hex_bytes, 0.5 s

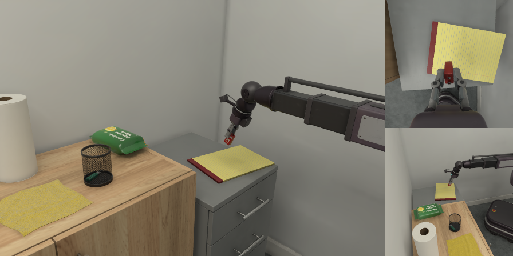R 157 439 1094, -27 91 31, 69 -4 72, 17. Camera 601, 1 36 93, 100 -3 0

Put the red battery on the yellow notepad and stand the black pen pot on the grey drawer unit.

6F57E5A43800800800DBF
